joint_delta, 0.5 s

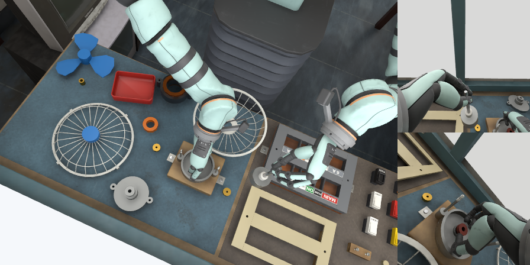R joints 81 23 -106 82 56 -67 124, 514 -17 49, -1 0 -100, 100 -1 -1, 18, tips 14 18 90, 14 61 92, 5 37 62. L joints 24 31 -17 120 49 -83 101, 509 134 237, 25 -65 -72, -93 -36 -1, 0, tips 13 -33 104, 20 -43 105, 6 -47 105. Torso joints 298. Base. Camera 714 -15 756, -38 -5 -93, -38 92 11

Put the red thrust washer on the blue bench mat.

R499501500501498500502493t501505500i501495500m500500500 L500500500501501499501500t501488495i499503499m499507497 B500500500
